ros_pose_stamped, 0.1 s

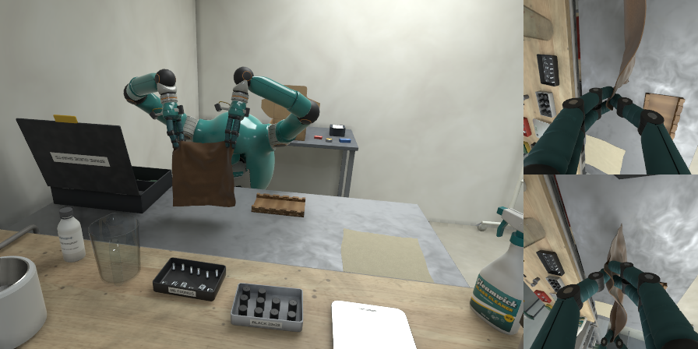R 551 -94 279, 27 24 -93, -96 0 -28, 0, tips 0 -7 147, 12 5 148, -12 6 147. L 553 110 296, 33 -10 -94, -94 0 -33, 0, tips 0 7 147, 12 -3 148, -12 -4 148. Base. Camera 1670 389 621, -92 -14 -36, -16 99 3
right_pose: {position: {x: 0.5513, y: -0.0941, z: 0.2786}, orientation: {x: -0.708, y: 0.681, z: -0.015, w: 0.184}}
right_gripper: {position: 0.0000}
right_thumb: {thumb_x: 0.0000, thumb_y: -0.0074, thumb_z: 0.1466}
right_index: {index_x: 0.0115, index_y: 0.0046, index_z: 0.1484}
right_middle: {middle_x: -0.0115, middle_y: 0.0057, middle_z: 0.1475}
left_pose: {position: {x: 0.5526, y: 0.1105, z: 0.2960}, orientation: {x: -0.689, y: 0.703, z: -0.154, w: 0.082}}
left_gripper: {position: 0.0000}
left_thumb: {thumb_x: 0.0000, thumb_y: 0.0067, thumb_z: 0.1467}
left_index: {index_x: 0.0115, index_y: -0.0034, index_z: 0.1482}
left_middle: {middle_x: -0.0115, middle_y: -0.0039, middle_z: 0.1478}
base: {forward: 0.0000, left: 0.0000, turn_left: 0.000}

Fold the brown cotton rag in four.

right_pose: {position: {x: 0.5573, y: -0.0948, z: 0.2818}, orientation: {x: -0.704, y: 0.689, z: -0.052, w: 0.166}}
right_thumb: {thumb_x: 0.0000, thumb_y: 0.0030, thumb_z: 0.1422}
right_index: {index_x: 0.0115, index_y: -0.0042, index_z: 0.1445}
right_middle: {middle_x: -0.0115, middle_y: -0.0014, middle_z: 0.1443}
left_pose: {position: {x: 0.5601, y: 0.1110, z: 0.2845}, orientation: {x: -0.691, y: 0.702, z: -0.154, w: 0.071}}
left_thumb: {thumb_x: 0.0000, thumb_y: -0.0036, thumb_z: 0.1423}
left_index: {index_x: 0.0115, index_y: 0.0055, index_z: 0.1444}
left_middle: {middle_x: -0.0115, middle_y: 0.0044, middle_z: 0.1442}
base: {forward: 0.0000, left: 0.0001, turn_left: 0.000}
